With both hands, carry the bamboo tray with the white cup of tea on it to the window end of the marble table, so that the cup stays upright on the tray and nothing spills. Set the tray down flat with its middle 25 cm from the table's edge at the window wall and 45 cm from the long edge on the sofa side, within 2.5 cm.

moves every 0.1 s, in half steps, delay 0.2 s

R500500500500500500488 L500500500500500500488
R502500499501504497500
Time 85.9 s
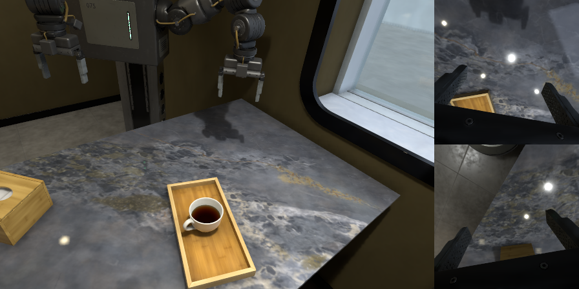C536 R389586441500600500599500487110e346484482 L522595450500600500599500488110e544506504

R504500498502508495475 L499498498500502500475
R509498496504518489500 L499498489501508497500
R515498490505526482487 L499496480500516496487
R522496485507534477500 L501494471501522493500
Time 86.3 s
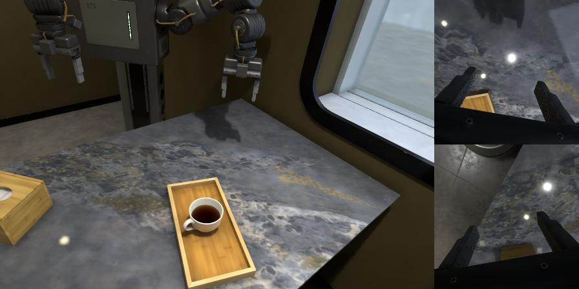C536 R390586441502600501599498484085e345485481 L522595449500600500599500487085e544506504

R526496481507536477488 L501492466500526491487
R528496480507536477500 L503490465500528491500
R530496479508534479487 L503492465500528491488
R530494479506530480500 L502492463500528491500
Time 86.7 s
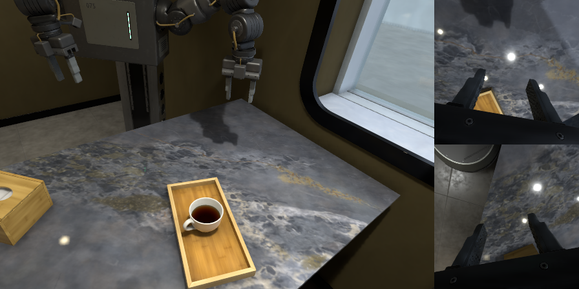C536 R394586438517599503591486462061e337488477 L522594444505600500596495472060e540503499

R530494479505528482488 L501492464500528491487
R530496479505528482500 L502490463500528491500
R527494478505528482500 L502492463500528491500
R528494480505526482500 L502492463500530491500
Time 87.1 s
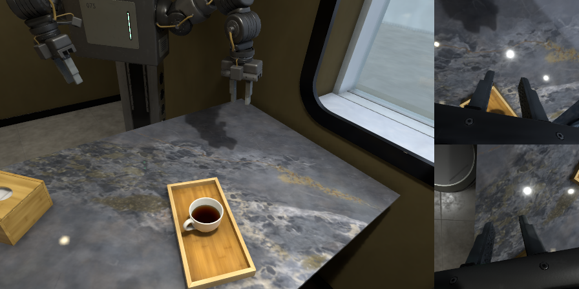C536 R400585434530595502579477444036e331493472 L523593437511599499588490454036e534499492

R527494478505526482500 L502492463500530491500
R527496478505524482500 L502492463500528491500
R527494478504524485500 L502490463500528491500
R529494477504524485500 L502492463500528491500
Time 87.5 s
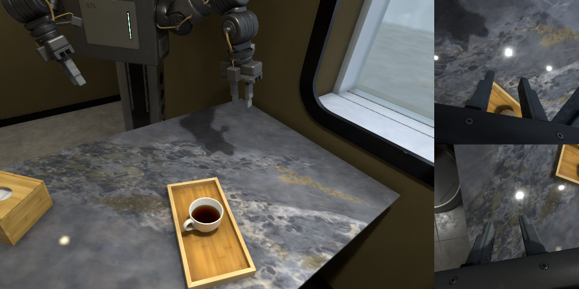C536 R405584430541591499564470430036e328498469 L523591430517599497577485438036e528496487

R529494477504524485500 L504490463500528491500e487506477
R527496478504522485500 L502492463500528491500e491510477
R526494476504522485500 L502492462500528491500e492510479
R526494476504522485500 L502492462500530491500e491510477
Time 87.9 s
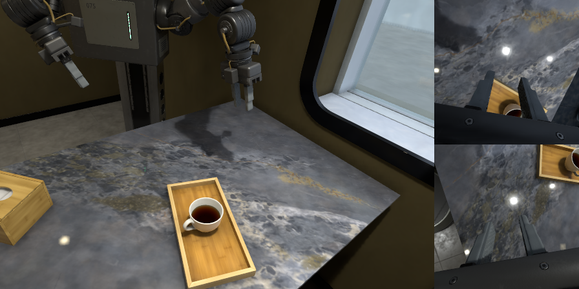C536 R411583425549587494549467420036e326503466 L524589422522597494563481424036e524495482

R527494478504522485500 L502492463500528491500e492510479
R527494478504522485500 L502490463500528491500e487504482
R526494476504522485500 L502492463500528491500e484502481
R525494477505520487500 L502490462500530491500e491508482
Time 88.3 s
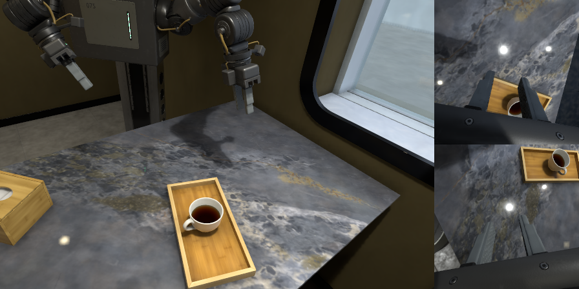C536 R415582421556582490535465413036e325507464 L524588416525596490548479415036e522498478

R525494477503520488500 L502490462499530489500e494510483
R527494478503520488500 L502492462500530491500
R527494478503520488500 L502492462500528491500
R526494476505520487500 L500492462500528491500e492510484
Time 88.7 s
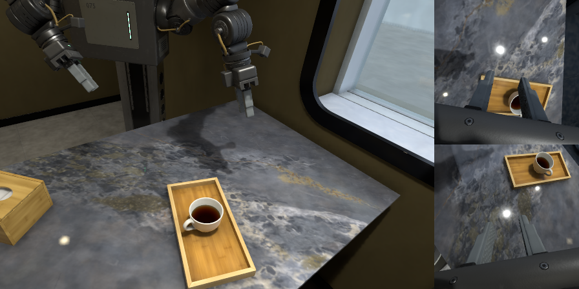C536 R421581416561577483518465408036e326511462 L525586408529594485526476406036e520499474

R525496477505520487500 L500490462500528491500e498512486
R525496477503520488500 L502490462500528491500e499514485
R526494476503518488500 L502492462500528491500e498514486
R525494477503518488500 L502492463500530491500e496512487
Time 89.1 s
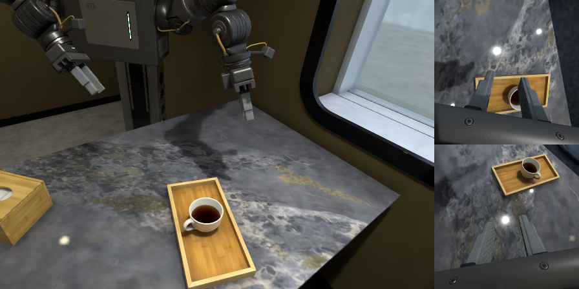C536 R426580412565572476502467406036e327514460 L525585400531593479507476403036e518500471

R525494477503520488500 L502492462500530491500e492508488
R525492477503520488500 L500490462500528491500
R525494477503520488500 L498490463500528491500
R525496477503518488500 L500490462500528491500e497512488
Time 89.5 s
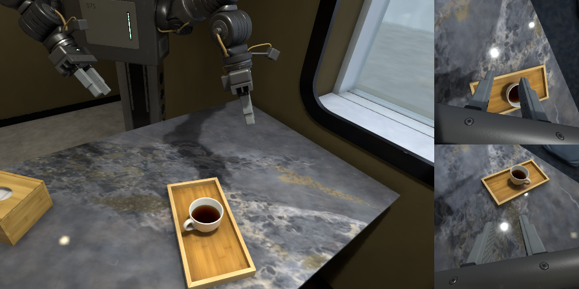C536 R431579407567567469487470406036e330517458 L525583392532591474486477404036e517502468

R525494477503518488500 L502492462500530491500e501516488
R525494477503518488500 L502492462500530491500e498512487
R525494477503518488500 L501492460499530489500
R522494476503518488500 L500490462499528489500
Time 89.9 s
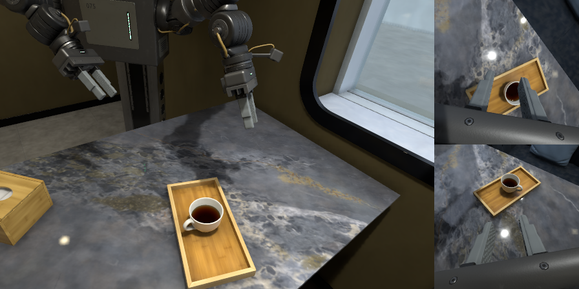C536 R436578403569562462473474407036e333521457 L525581385532589468467479408036e516504466

R522494476503518488500 L498492463500528491500
R525494477504518489500 L497490461500528491500
R525494477504518489500 L500490462500530491500
R525494477504518489500 L500490462500530491500
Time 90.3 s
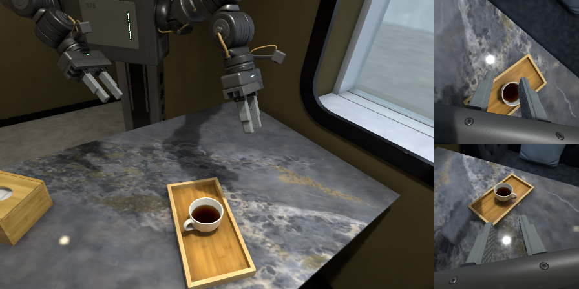C536 R441577398568558455460478411036e337524456 L525580378531587462448482416036e514505463

R523496478503518488500 L500490462500530491500
R522494476501518488500 L497492461500528491500
R523494478503516488500 L500492462500528491500
R524494475504516489500 L500492462500528491500
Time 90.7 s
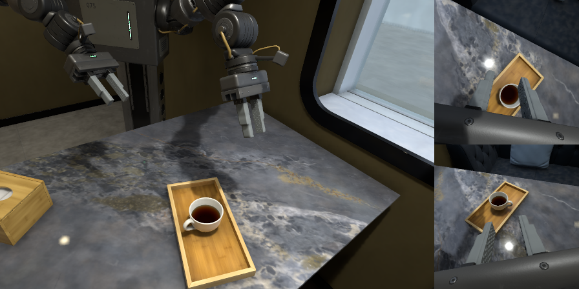C536 R445576394567554449448484416036e342526455 L525578370528586457432486428036e511505461

R525496477504518489500 L500490462500530491500
R523496478502518490500 L498490463500530491500
R523494478502518490500 L500490462500528491500
R522494476502516490500 L498492463500528491500
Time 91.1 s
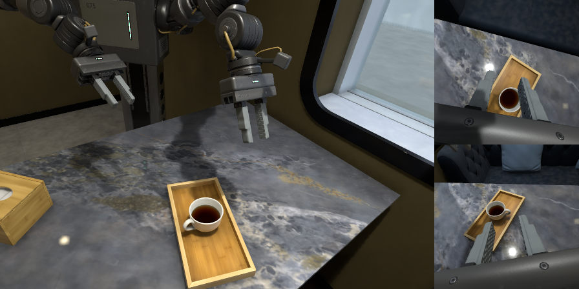C536 R450575389564550442438490422036e348529455 L525577363524585452418491443036e508507458

R523494478503516488500 L498492463500528491500e491522482
R521496479504516489500 L499492465498528492500e498526481
R520496482502514490500 L500494467499524494500e498532481
R515496486501510493500 L500494476500518496500e497528484
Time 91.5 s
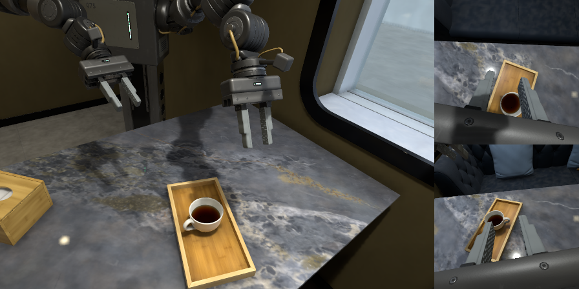C536 R454574384561547437430496429036e355532455 L525575356520583449409497459036e506509455

R507496492500506496500 L500496487500512496500
R503496496 L497496495
R500498500500502500500
L498498501
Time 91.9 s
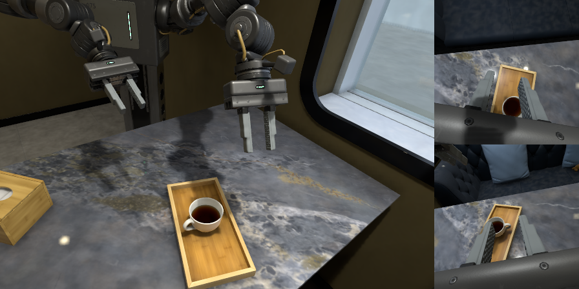C536 R457573382559545433425500434036e359534456 L525574351517583447405500470036e505515452

hold
hold
hold
R498506501e501500502 L498506501e500508500
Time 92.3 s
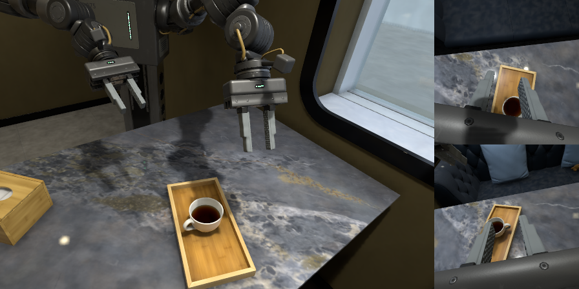C536 R457573382559545433425500434036e360534456 L525574351517583446405500470036e505515452

R498514501e501510502 L498514501e500518500
R500528500e500526500 L500528500e500530500
R500538500e500538500 L502538499e500538500
R500550500e500548500 L500550500e502546499
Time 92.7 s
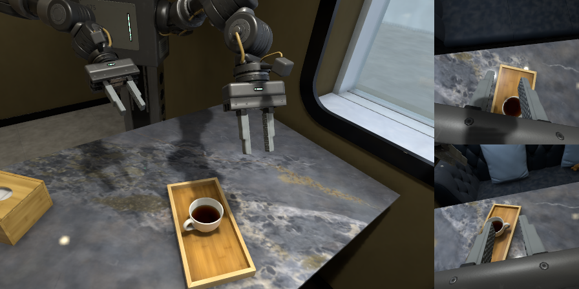C536 R457575382559545433425500434036e360535456 L525576351517583446405500470036e505516452

R500558500e499554498 L500558500e504552500
R500554500e499552498 L498552501e503548501
R500548500e500548500 L500548500e500546500
R500542500e500544500 L498544501e500544500
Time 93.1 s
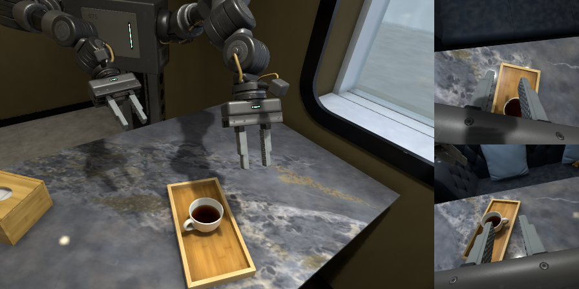C536 R457585382559545433425500434036e360543456 L525586351517583446405500470036e505524452

R498540501e500542500 L500542500e500544500
R498544501e498544501 L500542500e501544502
R498548501e500546500 L501546502e500546500
R500546500e500546500 L498544501e500546500
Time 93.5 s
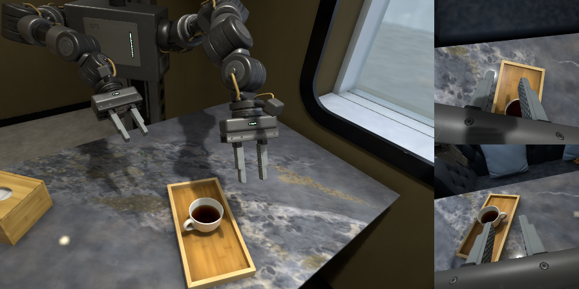C536 R457594382559545433425500434036e360552456 L525595351517583446405500470036e505533452

R500540500e500544500 L500542500e500544500
R501542502e500544500 L500542500e500544500
R498544501e500544500 L501544502e500544500
R500544500e500544500 L498544501e500544500
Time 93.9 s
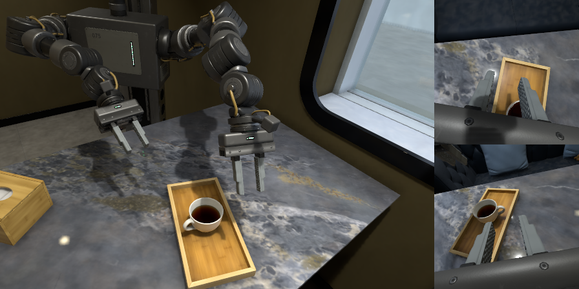C536 R457603382559545433425500434036e360561456 L525604351517583446405500470036e505542452

R500542500e500544500 L498542501e500544500
R501542502e500544500 L498542501e500544500
R498542501e500542500 L500542500e500544500
R500542500e500542500 L500542500e500544500
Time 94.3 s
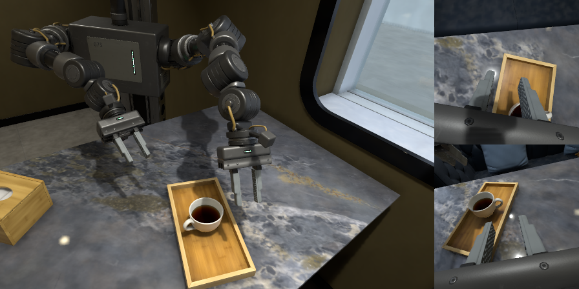C536 R457611382559545433425500434036e360570456 L525612351517583446405500470036e505551452

R500544500e500544500 L500544500e500544500
R500544500e500544500 L500542500e500542500
R498540501e498542501 L500540500e498540501
R498536501e498540501 L498536501e498542501
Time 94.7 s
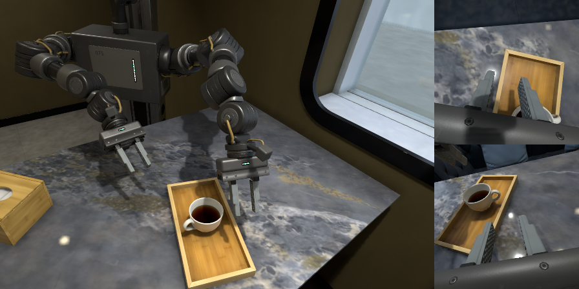C536 R457620382559545433425500434036e360578456 L525621351517583446405500470036e506559452

R500530500e501536502 L498530501e496540502
R500520500e501526502 L500520500e498530501
R500510500e501512502 Le498514501
hold
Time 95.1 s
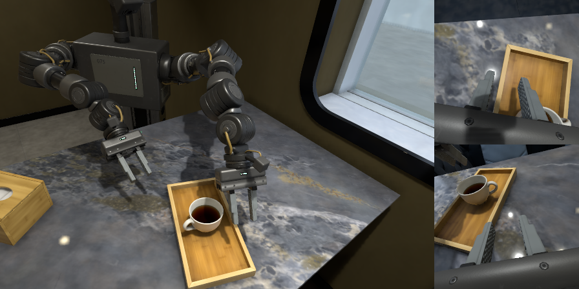C536 R457627382559545433425500434036e360586456 L525628351517583446405500470036e505567452

hold
hold
hold
hold
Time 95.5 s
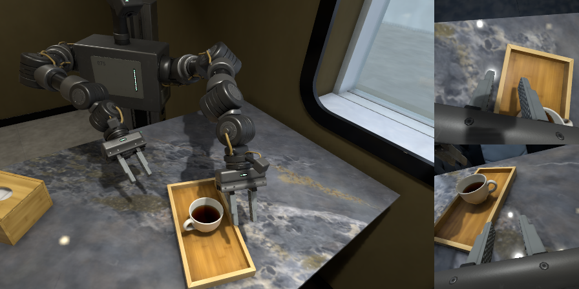C536 R457627382559545433425500434036e360587456 L525628351517583446405500470036e505569452

L501518502
L501538502
L501562502
L500572500
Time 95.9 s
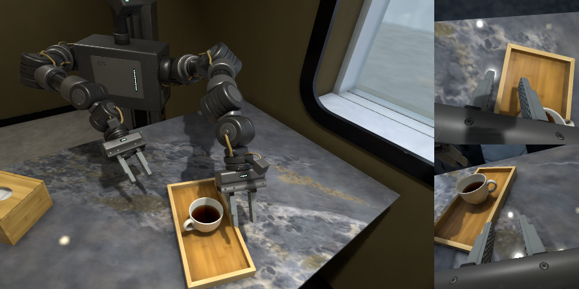C536 R457627382559545433425500434036e360587456 L525630351517583446405500470036e505569452

L498568501
L498552501
L500532500
L500520500
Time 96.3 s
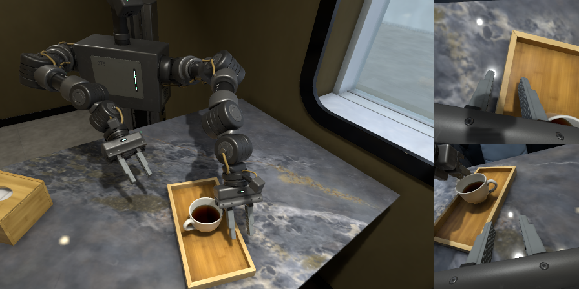C536 R457627382559545433425500434036e360587456 L525643351517583447405500470036e508574451

L500510500
hold
hold
L500498500500500500464
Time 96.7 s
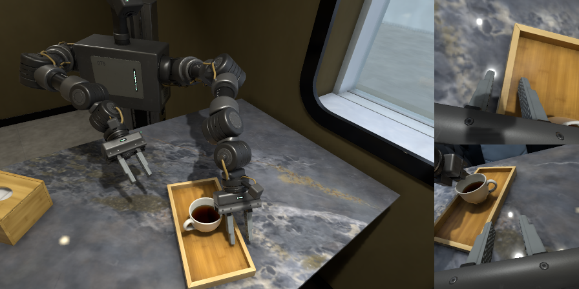C536 R457627382559545433425500434036e360587456 L525647351517583446405500470036e509577451

hold
hold
L498500501
hold
hold
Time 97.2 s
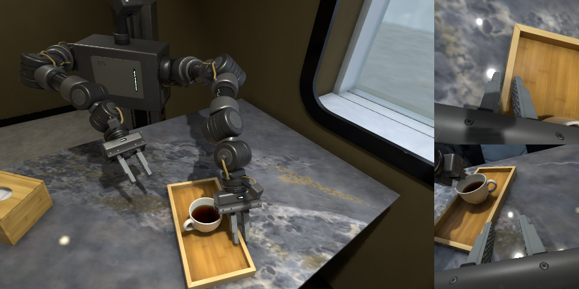C536 R457627382559545433425500434036e360587456 L525646351517583446405500470011e509577451

hold
L498504501
L498508501
L499508503500498500500
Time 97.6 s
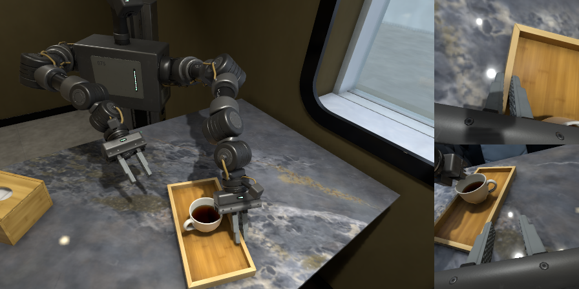C536 R457627382559545433425500434036e360587456 L525646351517583446405500470010e509577451

L499508507502496499500
L496510515502490499500
L492508524503484501500
L491508531503478501500
